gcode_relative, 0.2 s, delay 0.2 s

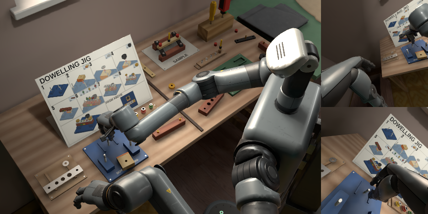R 606 122 88, 0 -1 -100, 92 -39 1, 8, tips 16 31 126, 25 64 128, 6 46 118, -13 40 67. L 395 436 280, 0 0 -100, -100 0 0, 96, tips 17 13 122, 29 -106 123, 6 -107 125, -18 -107 121. Base. Camera 55 770 1226, 29 -58 -76, -89 -46 1

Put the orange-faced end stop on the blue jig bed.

T1 G91 G1 X0.0 Y0.0 Z0.0 A0.0 B0.0 C0.0 S68.3
T1 M100 (thumb) 0.2 -6.2 -2.2
T1 M100 (index) 0.7 4.2 -1.6
T1 M100 (middle) 0.0 1.4 -3.1
